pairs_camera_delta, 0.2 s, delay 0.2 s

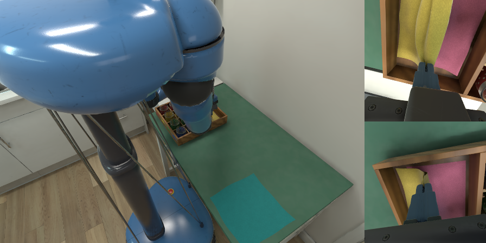R 159 -48 1203, 18 64 75, -85 48 -20, 2. L 64 -166 1326, 18 64 75, -85 48 -20, 2. Base. Camera 920, -7 -70 -71

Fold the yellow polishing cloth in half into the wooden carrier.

R: position x=-15 y=+20 z=+7 rotation rx=-0.9 ry=-0.7 rz=+0.8 grip=+1 | L: position x=-15 y=+19 z=+8 rotation rx=-0.7 ry=-1.0 rz=+1.0 grip=+2 | base forward=+0 left=+0 turn_left=+0.0
